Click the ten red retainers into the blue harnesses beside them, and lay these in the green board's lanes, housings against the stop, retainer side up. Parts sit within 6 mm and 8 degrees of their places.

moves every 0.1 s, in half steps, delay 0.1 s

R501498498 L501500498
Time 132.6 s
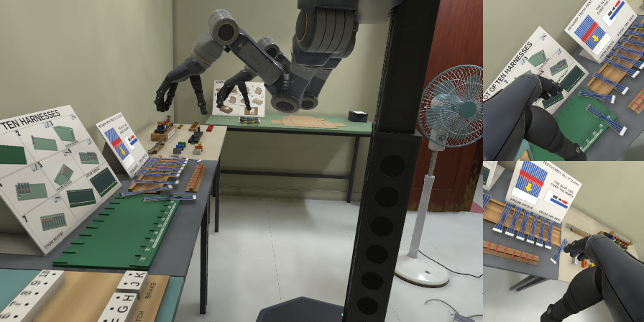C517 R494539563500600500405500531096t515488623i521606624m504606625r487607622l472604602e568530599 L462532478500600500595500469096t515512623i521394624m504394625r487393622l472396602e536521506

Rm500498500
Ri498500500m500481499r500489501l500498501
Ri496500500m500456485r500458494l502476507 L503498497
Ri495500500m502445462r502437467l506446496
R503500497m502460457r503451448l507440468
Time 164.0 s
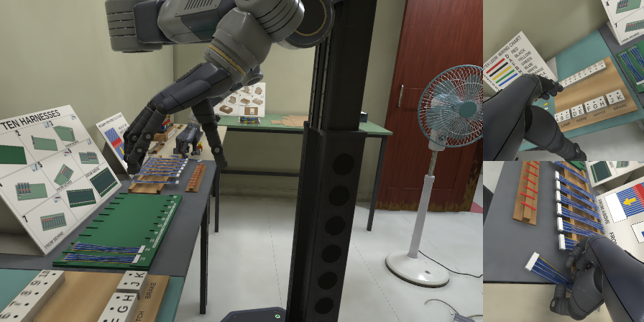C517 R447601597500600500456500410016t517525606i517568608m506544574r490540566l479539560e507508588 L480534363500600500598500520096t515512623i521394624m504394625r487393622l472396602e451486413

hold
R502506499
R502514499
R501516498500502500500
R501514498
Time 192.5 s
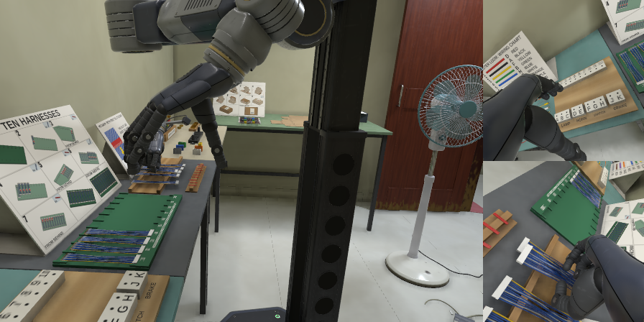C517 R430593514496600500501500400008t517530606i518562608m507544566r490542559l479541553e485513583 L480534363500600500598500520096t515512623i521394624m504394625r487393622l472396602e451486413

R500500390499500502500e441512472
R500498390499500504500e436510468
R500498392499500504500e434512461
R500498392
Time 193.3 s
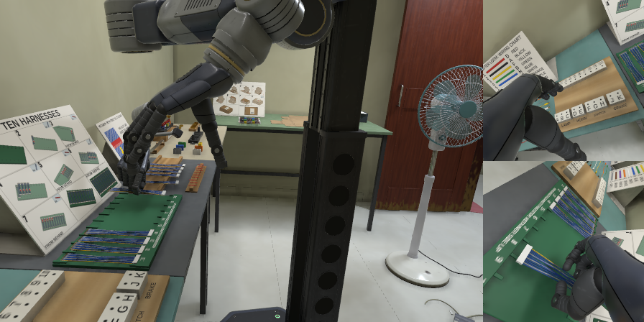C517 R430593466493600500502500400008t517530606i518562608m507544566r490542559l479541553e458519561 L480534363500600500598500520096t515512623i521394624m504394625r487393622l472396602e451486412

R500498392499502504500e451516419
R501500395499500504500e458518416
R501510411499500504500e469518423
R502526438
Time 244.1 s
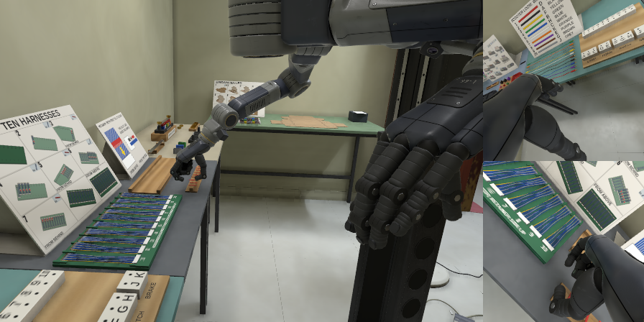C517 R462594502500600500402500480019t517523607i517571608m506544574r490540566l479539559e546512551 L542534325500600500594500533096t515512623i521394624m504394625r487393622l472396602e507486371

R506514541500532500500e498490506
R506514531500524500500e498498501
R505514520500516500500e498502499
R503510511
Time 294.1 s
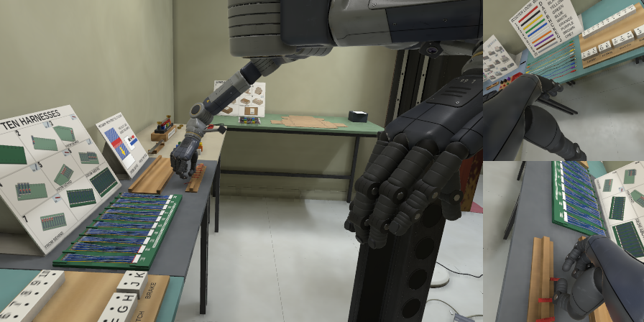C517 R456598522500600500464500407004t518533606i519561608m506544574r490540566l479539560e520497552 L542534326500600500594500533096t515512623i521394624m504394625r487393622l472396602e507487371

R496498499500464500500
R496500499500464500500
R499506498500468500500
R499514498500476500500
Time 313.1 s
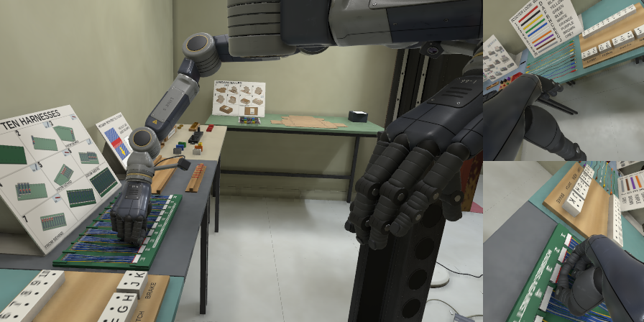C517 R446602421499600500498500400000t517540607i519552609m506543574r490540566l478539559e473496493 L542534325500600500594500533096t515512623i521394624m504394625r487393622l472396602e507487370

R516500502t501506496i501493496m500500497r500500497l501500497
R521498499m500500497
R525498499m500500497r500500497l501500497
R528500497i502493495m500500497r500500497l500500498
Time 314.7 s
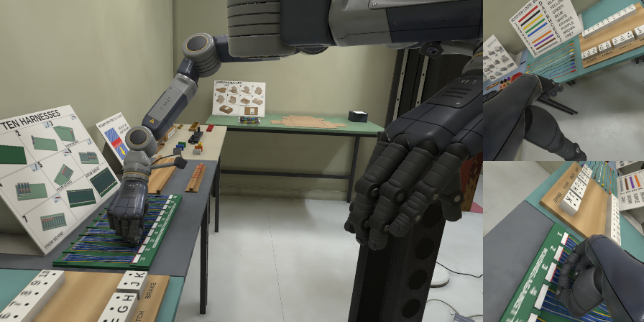C517 R444602421500600500498500400000t517540606i520551608m507544567r490541560l479540554e473496492 L542534325500600500594500533096t515512623i521394624m504394625r487393622l472396602e507487370

hold
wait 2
R499500502
hold
hold
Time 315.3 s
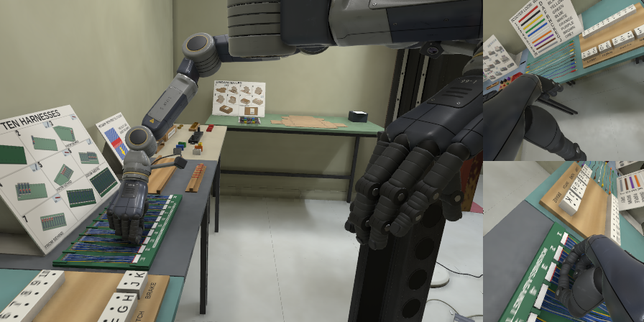C517 R444602421500600500498500400000t517539605i520551608m507544568r490541560l479540555e473497492 L543534325500600500594500533096t515512623i521394624m504394625r487393622l472396602e507487370

hold
R484492506
R463486515e502510501
R437490525500502500500e505528497
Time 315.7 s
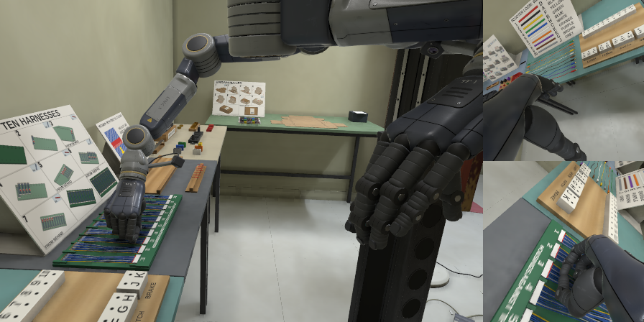C517 R440600422500600500498500400000t517539605i520551608m507544568r490541560l479540555e473497493 L543534325500600500594500533096t515512623i521394624m504394625r487393622l472396602e507487370

R421498531500504500500
R426500530
R437500525
R463508515
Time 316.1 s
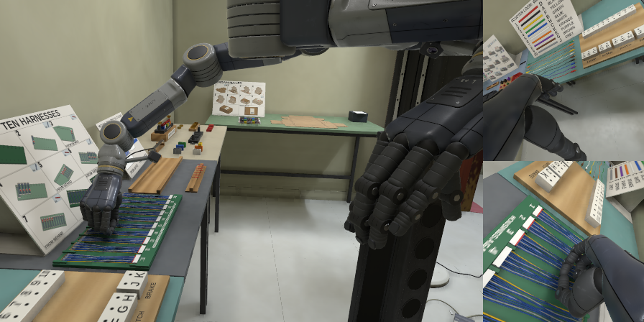C517 R423600428501600500497500400000t517539605i520551607m507544568r490541560l479540555e474505487 L542534325500600500594500533096t515512623i521394624m504394625r487393622l472396602e507487370

R486516507
R499512504i500498499
Rt501502500
Rt501503499i500497499m500500501r500500501
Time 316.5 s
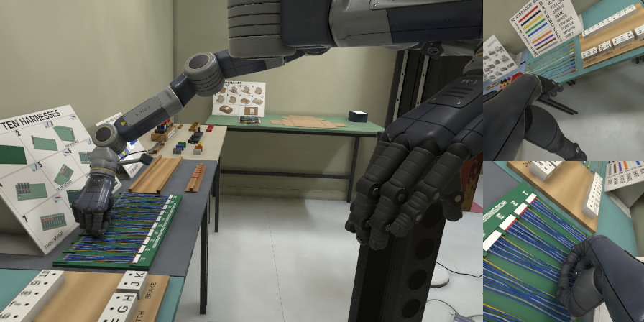C517 R421603429500600500497500400000t517539605i520551607m507544568r490541560l479540555e476509483 L543534325500600500594500534096t515512623i521394624m504394625r487393622l472396602e507487370

R503500505t501506498i500495498m500500499r500500499
R502500507t501506497i501494497m500500497r500501498l500501498
R502500509
R502500507m500500497r500501497l500501498
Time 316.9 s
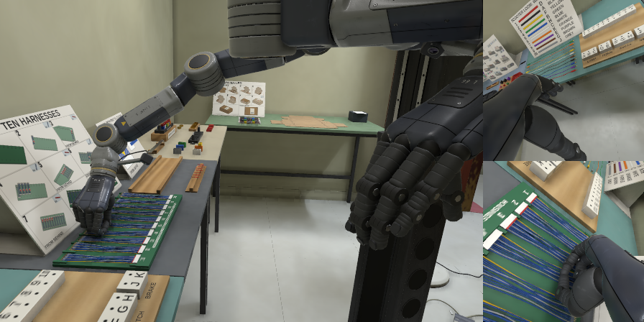C517 R421603430500600500497500400000t517540606i521550607m507544565r490542559l478541553e476509483 L543534325500600500594500533096t515512623i521394624m504394625r487393622l472396602e507487370

R504500507m500501498l500501498
R503500505500502500500m500501498
R503500503r500501499
R504498501
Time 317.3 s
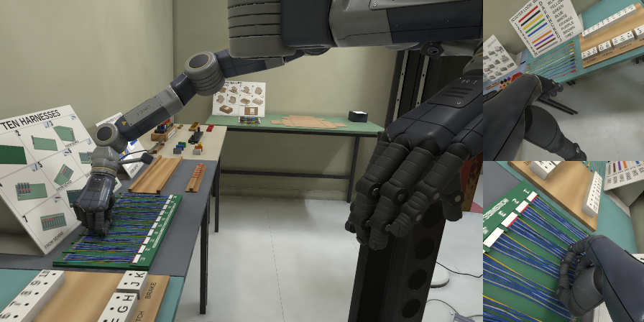C517 R421603430500600499496499400000t517540606i521550607m507545563r490543556l478542551e476508484 L543534325500600500594500533096t515512623i521394624m504394625r487393622l472396602e507487370

R504494501
R502486501
R502480501
hold
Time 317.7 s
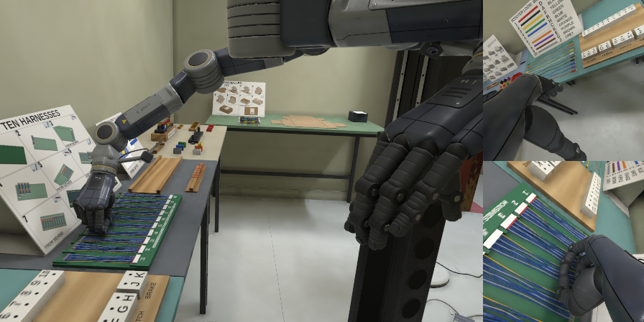C517 R421600430500600500496500400000t517540606i521550607m507545563r490543556l478542551e475506486 L542534325500600500594500533096t515512623i521394624m504394625r487393622l472396602e507487370

R504494501
hold
hold
Rt500502499i498499499m500500499r500500499l500500499
Rm500500502r500499501l501499501
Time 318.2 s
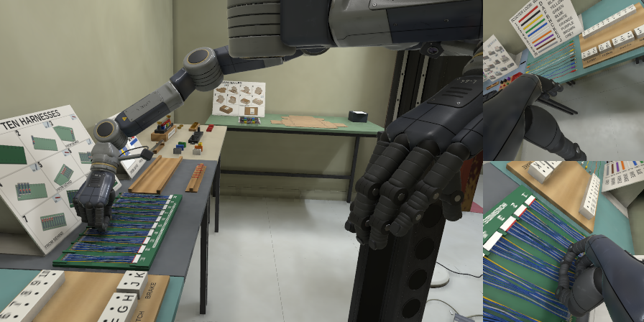C517 R421600430500600500496500400000t517540606i521550607m507545563r490543556l478542551e475506487 L543534325500600500594500533096t515512623i521394624m504394625r487393622l472396602e507487370

R504496501t501501499i499499499m500499503r500499502l501499502
R506496502m500499504r500499503l501499503
Rr500499503
Rm500500502l500499502
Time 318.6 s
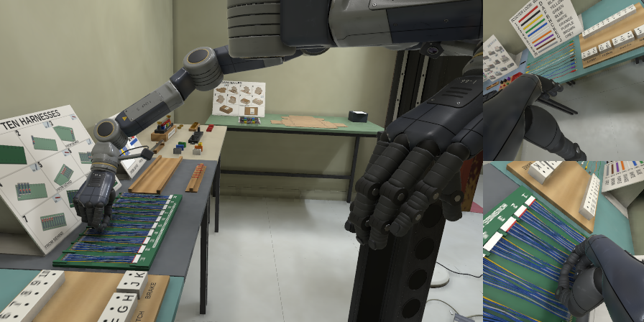C517 R421600430500600500496500400000t517539606i519551607m507544566r490542559l479541553e475505487 L543534325500600500594500533096t515512623i521394624m504394625r487393622l472396602e507487370

hold
hold
R502504494
R503512490m500500501
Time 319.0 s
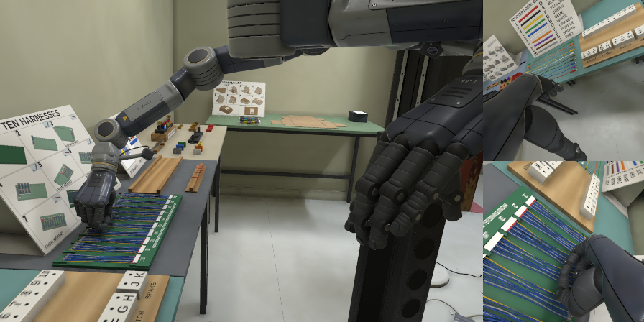C517 R421600430500600500496500400000t518539605i519551607m507544567r490541560l478540555e475506486 L543534325500600500594500533096t515512623i521394624m504394625r487393622l472396602e507487370

R505514491
R503510495
R502506501
hold
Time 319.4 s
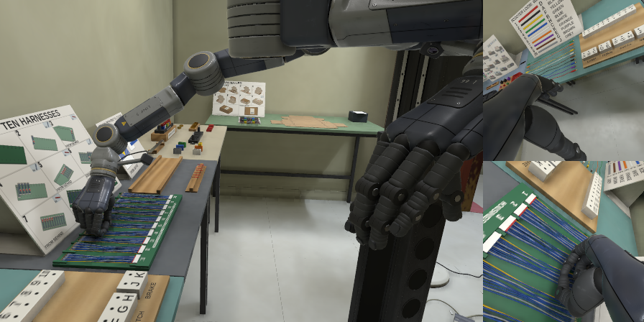C517 R421603428501600499496499400000t518539605i520551607m507544568r490541560l478540555e476509483 L543534325500600500594500533096t515512623i521394624m504394625r487393622l472396602e507487370

Rt501504499i501497499
Rt501506497i501495497m500500498r499501499l500501499
Ri501494497m500500497r500501498l501501498
Rr500501497
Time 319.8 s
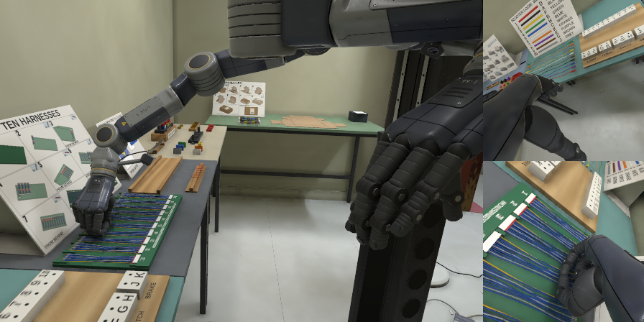C517 R421603429500600499496499400000t518540605i521550607m507544566r490542559l478541554e476509483 L543534325500600500594500533096t515512623i521394624m504394625r487393622l472396602e507487370

R503500505t501506498m500500497l500501498
R502500507m500501498r499501498
R504500507m500501498l500501499
R504500509l500500499
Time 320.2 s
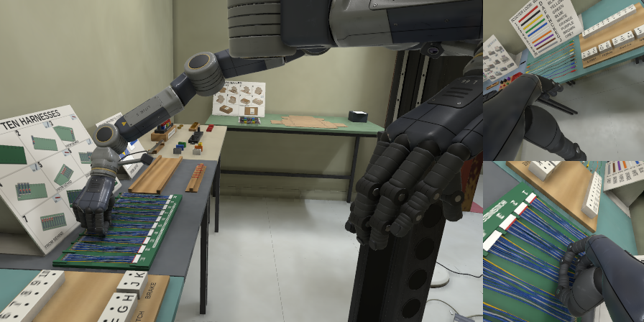C517 R421603429500600499496499400000t518540605i522550607m507545563r490543557l478542552e476509484 L543534325500600500594500533096t515512623i521394624m504394625r487393622l472396602e507487370

Rr500500499
hold
hold
R503488503
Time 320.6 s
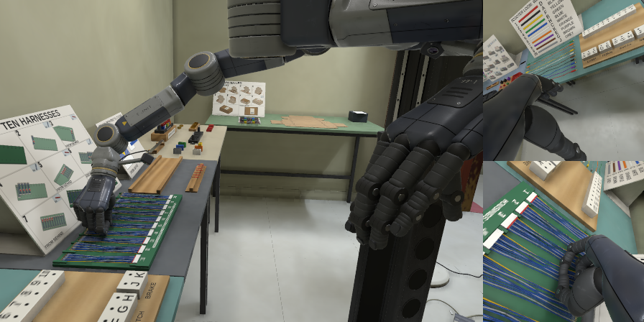C517 R421603430500600499496499400000t518540606i522550607m507545563r490543556l478542551e476508484 L543534325500600500594500533096t515512623i521394624m504394625r487393622l472396602e507487370

R501476502502502501500
R494470498500508500500i499496498
R491470494500512500500i499495497
R493476494499512502500
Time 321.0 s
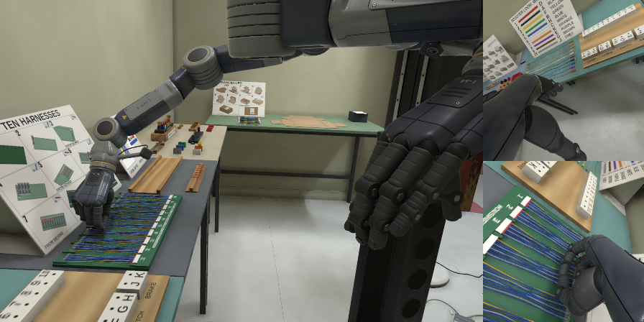C517 R420597429500600500491500400000t517540606i521550607m507545563r490543556l478542551e474503488 L542534325500600500594500533096t515512623i521394624m504394625r487393622l472396602e507487370

R495482497499510502500
R498490499500506500500
hold
R502498499t500501499i498499499m500500499
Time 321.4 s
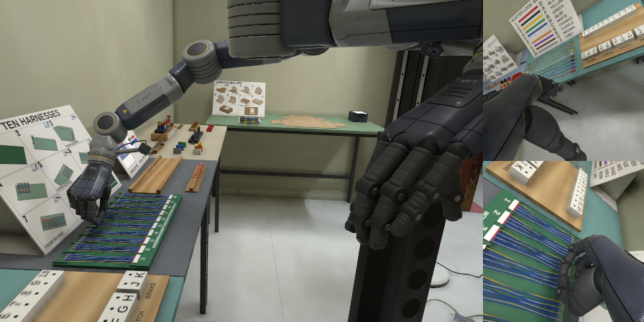C517 R419595429500600500486500401000t517540606i521550607m507545563r490543556l478542551e473501489 L543534325500600500594500533096t515512623i521394624m504394625r487393622l472396602e507487370

Rm500500501r500500501l501500501
Ri499500500m500499503r500499502
Rt510505501i500506504m500499505
Rt531518499i497540514m498502532r500496517l501498506
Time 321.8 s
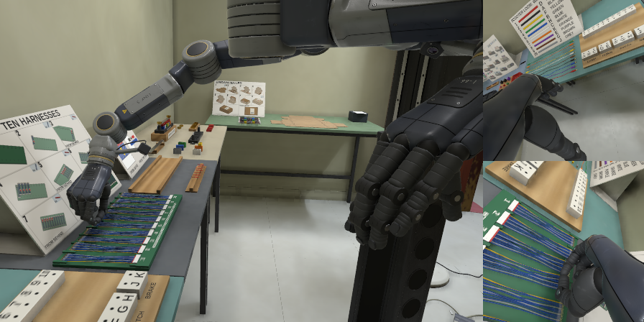C517 R419595428500600500486500401000t519540606i519553609m507544566r490542558l478542552e473501489 L543534325500600500594500533096t515512623i521394624m504394625r487393622l472396602e507487370

Rt542532490i500573504m497539559r498515551l500499528
Rt534543477i506580482m498595542r493566558l491529550
Rt512545469i509550476m499600507r493600525l481573533
R504498501t494535476i508519484r495586487l481579504
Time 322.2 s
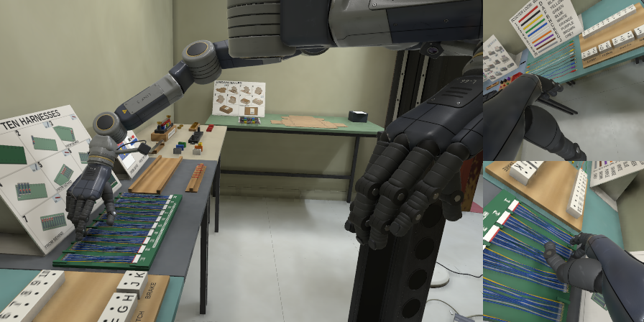C517 R419595429500600500486500401033t565585587i523639603m504628621r484602621l470571604e473501489 L543534325500600500594500533096t515512623i521394624m504394625r487393622l472396602e507487370

Rt495518485i503501498m500519487r499534485l489543490
Rt497503499i497488512m500500499r500507494l499509494
Rt498485510i491460526m499458517r501475514l501494504
Rt489470515i492428526m500412501r504432511l506461511
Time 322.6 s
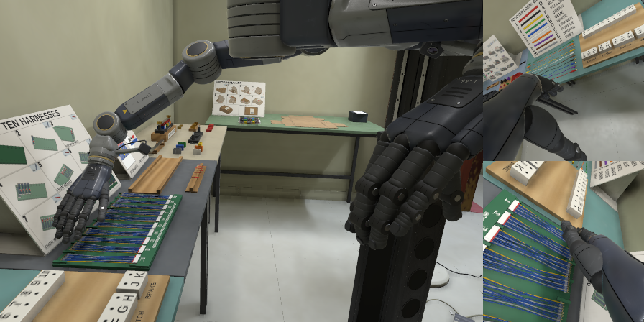C517 R419595429500600500486500401016t558599579i522626613m504635617r483633609l460613595e473501489 L543534325500600500594500533096t515512623i521394624m504394625r487393622l472396602e507487370

Rt477459508i495429513m502409464r507408477l514431490
Rt469457496i499448500m503445454r506432452l515437466
Rt478471493r504473454l519470460
Rt486484496m501498493l507495477
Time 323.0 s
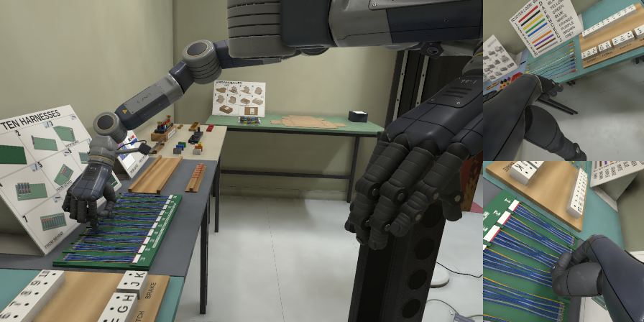C517 R419595429500600500486500401000t528550583i517552626m506544581r490540574l477540570e473501489 L543534325500600500594500533096t515512623i521394624m504394625r487393622l472396602e507487370

Rt495497497i500497499m500499498r500500492
R502500501t497497499i500498500m500500495l500500496
R502506501t498498499i500498499
R504510501
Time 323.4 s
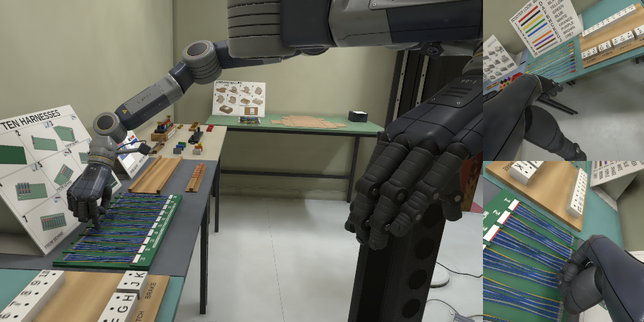C517 R419596429500600500486500401000t522545580i517548625m506543575r490540566l478539561e474502489 L543534325500600500594500533096t515512623i521394624m504394625r487393622l472396602e507487370

R504512501l500500499
R502512499
hold
R504502501i500502501
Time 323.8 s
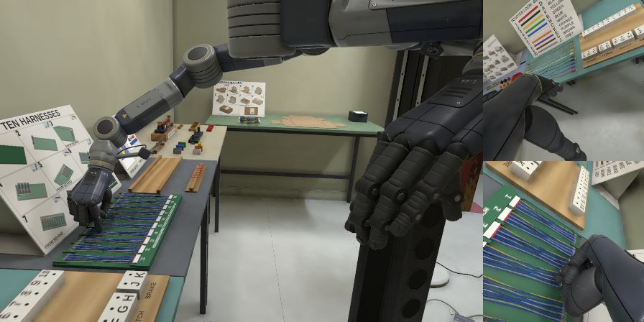C517 R419598428500600500486500401000t521544580i518545623m506543575r490540566l478539560e474504487 L543534325500600500594500533096t515512623i521394624m504394625r487393622l472396602e507487370

hold
Ri500503501
Ri499504501
R503504503
R505502505
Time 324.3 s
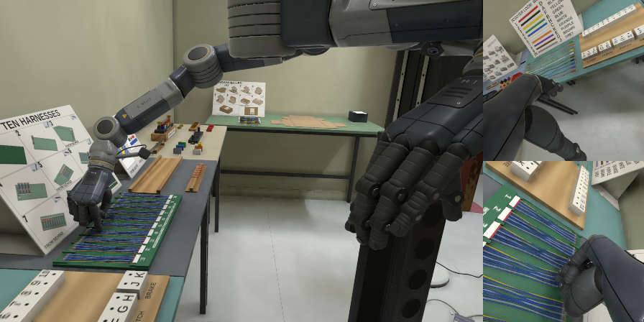C517 R419598429500600500486500401000t521544580i518545623m506543575r490540566l478539560e474504487 L543534325500600500594500533096t515512623i521394624m504394625r487393622l472396602e507487370

R504502507
R504502509i499505502
R503504511
Ri499505502
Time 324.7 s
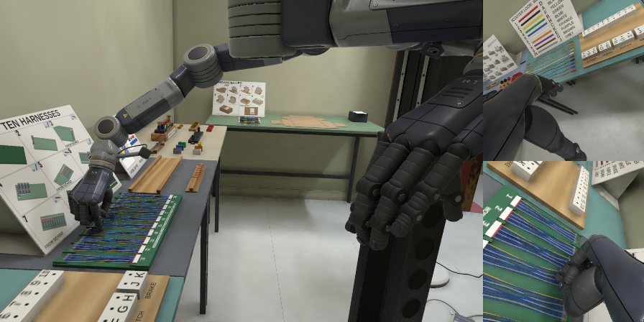C517 R419598430500600499486499401000t521544580i517548625m506543575r490540566l478539560e474504488 L543534325500600500594500533096t515512623i521394624m504394625r487393622l472396602e507487370

R502504509
hold
hold
R501506504
hold
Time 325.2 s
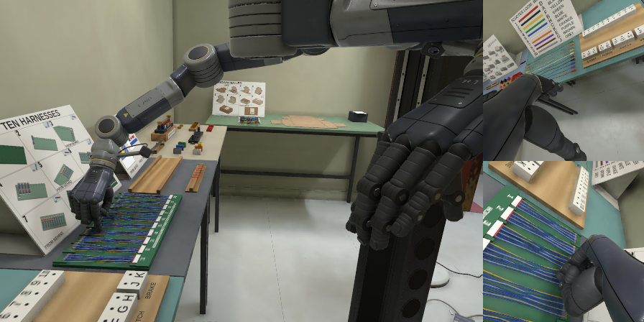C517 R419598430500600499486499401000t521544580i517550625m506543575r490540566l478539560e474504489 L543534325500600500594500533096t515512623i521394624m504394625r487393622l472396602e507487370

hold
R501504504i500501500
hold
R501502504
Ri499500500
Ri500499500
Ri500499500
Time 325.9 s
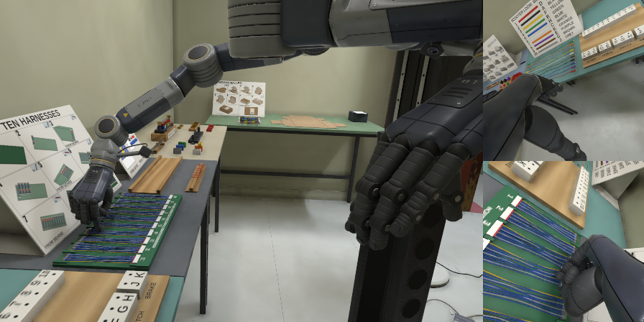C517 R419598430500600500486500401000t521544580i517550625m506543575r490540566l478539560e474503489 L543534325500600500594500533096t515512623i521394624m504394625r487393622l472396602e507487370

hold
Ri500499500
R503502505i500499500
R503500505
Ri500499499
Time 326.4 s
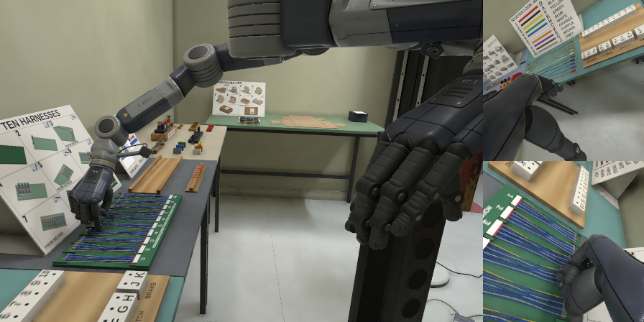C517 R419598430500600500486500401000t521544580i517549625m506543575r490540566l478539560e474503489 L543534325500600500594500533096t515512623i521394624m504394625r487393622l472396602e507487370

R503500505
hold
Ri499504501
R502498501i499505502
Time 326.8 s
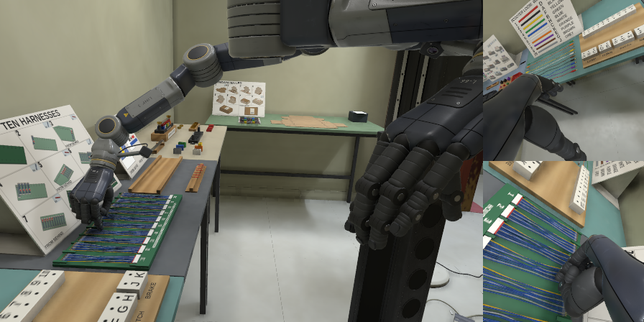C517 R419598431500600500486500401000t521544580i517548624m506543575r490540566l478539560e474503490 L543534325500600500594500533096t515512623i521394624m504394625r487393622l472396602e507487370

Ri500499500
hold
hold
R507488498500498500500i500501500
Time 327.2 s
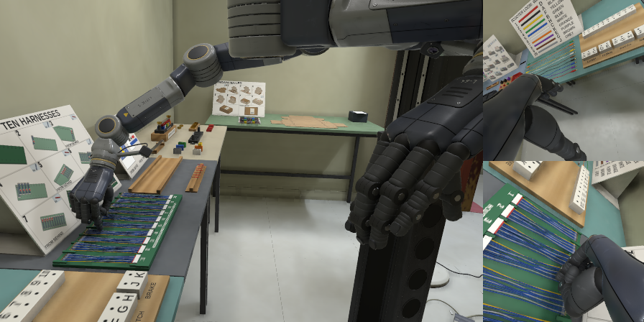C517 R419598431500600500486500401000t521544580i517547624m506543575r490540566l478539560e474503489 L543534325500600500594500533096t515512623i521394624m504394625r487393622l472396602e507487370

R515478498500494500500i500501500
R528482497500486500500i500500501
R538492496500480500500
R535496493500480500500
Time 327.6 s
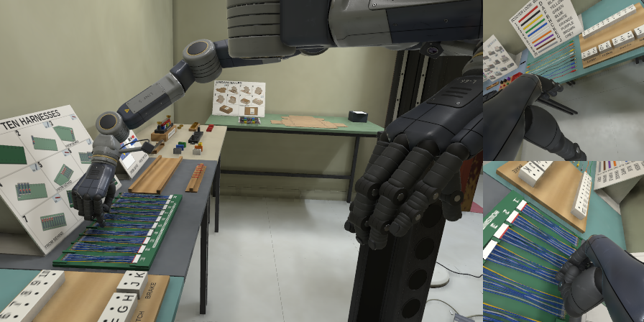C517 R423595430500600500493500400000t521544580i517548624m506543575r490540566l478539560e473500493 L543534325500600500594500533096t515512623i521394624m504394625r487393622l472396602e507487370

R526498495500484500500
R517500498
R508500500500498500500
hold
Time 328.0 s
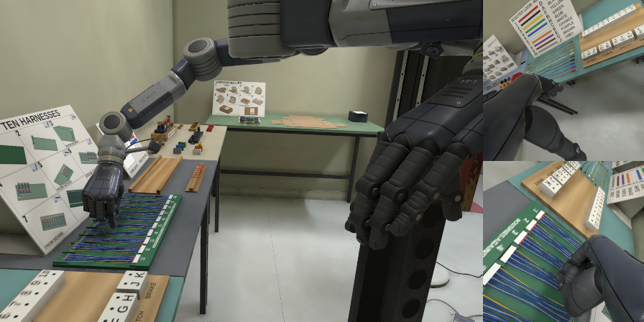C517 R427595429500600500503500400000t521544580i517548624m506543575r490540566l478539560e473499493 L543534325500600500594500533096t515512623i521394624m504394625r487393622l472396602e507487370

R502498501
hold
Rt500500507i499508502
Rt498492529i497527505
Rt496467542i498540503
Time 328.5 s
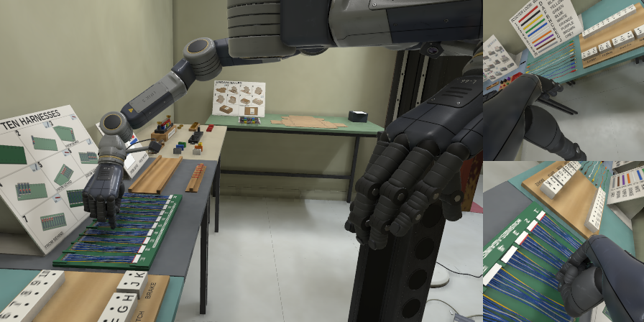C517 R427595429500600500503500400000t520544591i516558627m506543575r490540566l478539560e473499493 L543534325500600500594500533096t515512623i521394624m504394625r487393622l472396602e507487370

Rt495449533i499546497
Rt496456514l501500500
Ri500517496
Rt499490498
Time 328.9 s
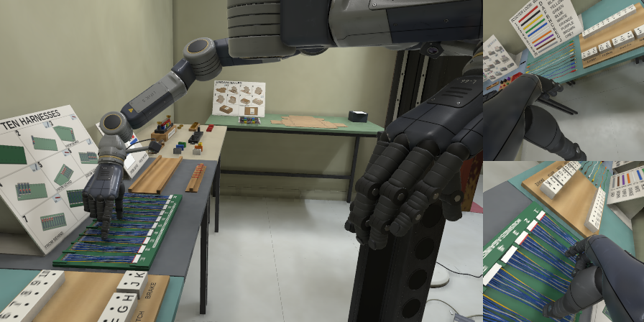C517 R427595429500600500503500400065t515493624i515604624m506543575r490540566l479539560e473499493 L543534325500600500594500533096t515512623i521394624m504394625r487393622l472396602e507487370

hold
Rt500497499
Rt500507501i500496501
Rt500515501i500489502
Rt500514498i500488501
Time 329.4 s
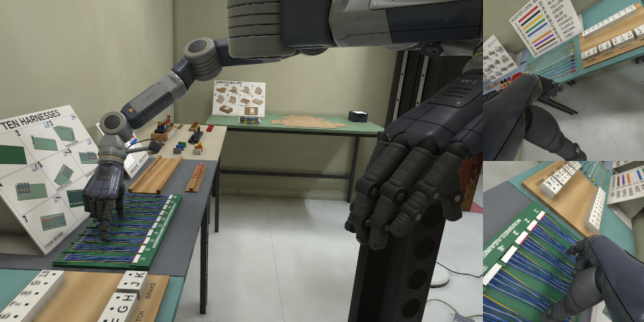C517 R427595429500600500503500400060t515497625i515600625m506543575r490540566l479539560e473499493 L543534325500600500594500533096t515512623i521394624m504394625r487393622l472396602e507487370

Rt500511493i500487495
Rt501511487i500489490
Rt501510485i501488483
Rt501512489i501490487
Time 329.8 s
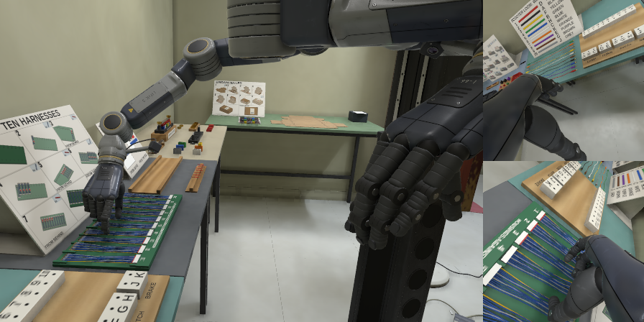C517 R427595429500600500503500400034t516513612i515581615m506543575r490540566l479539560e473499493 L543534325500600500594500533096t515512623i521394624m504394625r487393622l472396602e507487370

Rt501512494i501490493
Rt500507499i500497500
Rt500501499i500497499m500500499l500500499
Ri501496500l500501500
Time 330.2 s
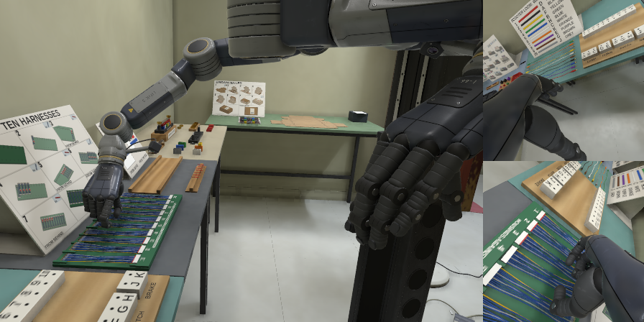C517 R427595429500600500503500400020t516523607i516573608m506543575r490540566l479539560e473499493 L543534325500600500594500533096t515512623i521394624m504394625r487393622l472396602e507487370

Rt501500499i501495499l501500500
Rt500502500
Rt500501500
Rt500503500i500497499m500500499r500501499l500500499
Rt500499500i500499500m500500501r500500501l499500500
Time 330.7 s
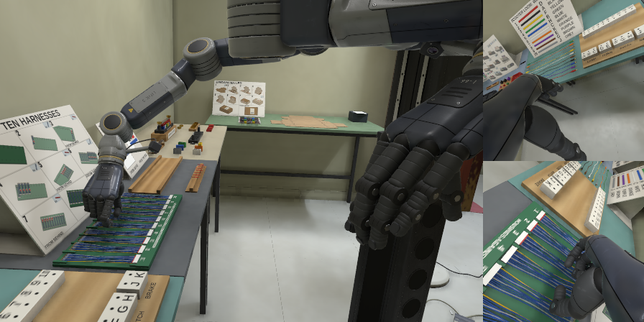C517 R427595429500600500503500400016t517524606i517567607m506543573r490540565l479539559e473499493 L543534325500600500594500533096t515512623i521394624m504394625r487393622l472396602e507487370

Rt500502500i500497500m500500499r500500499l500500499
Ri500501500m500500501r500500501l500500501
Ri500501500
hold
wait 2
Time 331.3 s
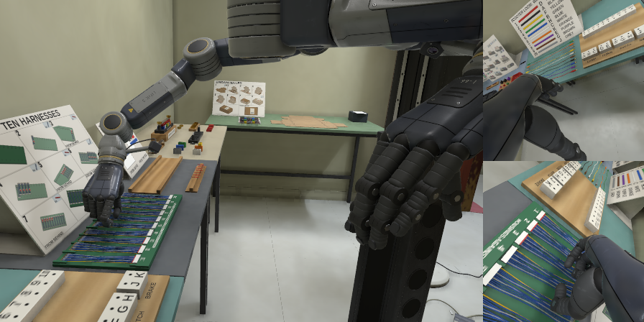C517 R427595429500600500503500400014t517526606i517568607m506543574r490540566l479539560e473499493 L543534325500600500594500533096t515512623i521394624m504394625r487393622l472396602e507487370

R502500501
R502502501
R502504499
R502504499
R502504501
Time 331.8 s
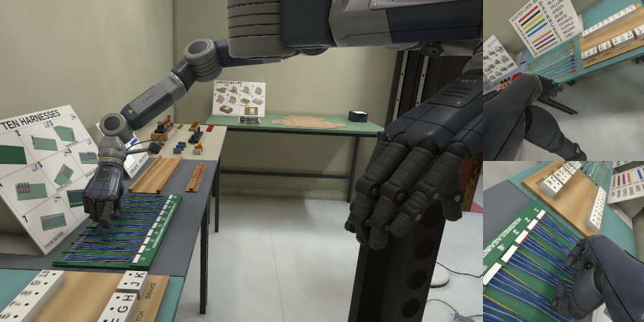C517 R427596429500600500503500400014t517526606i517568607m506543574r490540566l479539560e473500493 L543534325500600500594500533096t515512623i521394624m504394625r487393622l472396602e507487370

R502504501
R504506501
R504506501
R502504501
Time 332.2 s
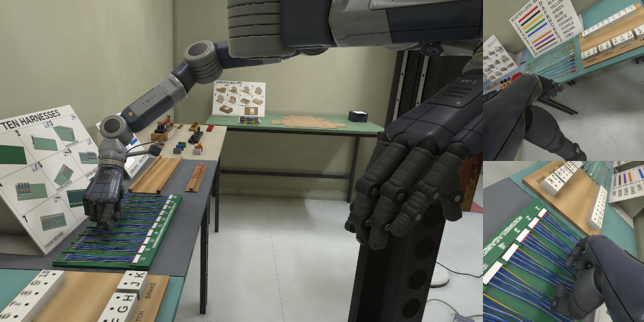C517 R427598429500600500503500400014t517526606i517568607m506543574r490540566l479539560e474501492 L543534325500600500594500533096t515512623i521394624m504394625r487393622l472396602e507487370

R502504499
R502506501
R502506501
R502504501
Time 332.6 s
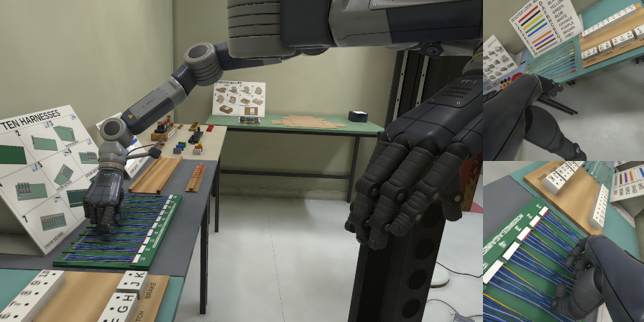C517 R427599429500600500503500400014t517526606i517568607m506543574r490540566l479539560e474503491 L543534325500600500594500533096t515512623i521394624m504394625r487393622l472396602e507487370

R502504501
hold
R504502501
R504500501
